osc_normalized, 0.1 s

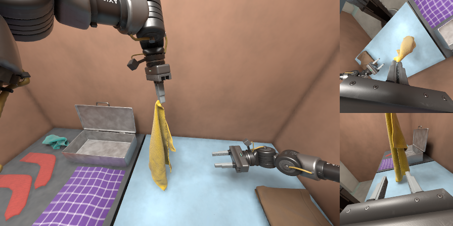R 512 -173 1132, -1 97 -22, 100 1 0, 50. L 543 81 1421, -20 -15 -97, 77 58 -25, 3. Base. Head 6 34. Camera 138 9 1641, 82 8 -57, 10 -100 0

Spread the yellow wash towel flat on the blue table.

[0.000, 0.000, 0.000, 0.000, 0.000, 0.000, 0.10, 0.000, 0.000, 0.000, 0.000, 0.000, 0.000, 0.89, 0.000, 0.000, 0.000, 0.000, 0.000]
